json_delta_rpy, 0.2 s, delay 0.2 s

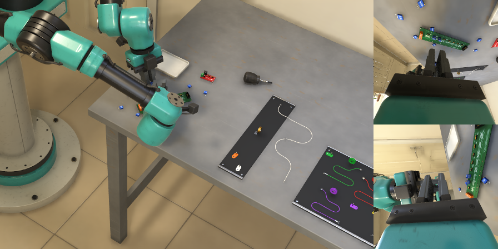R 713 -13 110, -48 86 -18, 26 -5 -96, 15. L 660 2 101, 25 -5 -97, 41 91 6, 8. Camera 1380 -1098 1416, -30 58 -75, 84 53 7

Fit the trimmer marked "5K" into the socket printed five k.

{"right": {"position": {"x": -4.1, "y": 2.2, "z": -0.7}}, "left": {"grip": 0.06}}
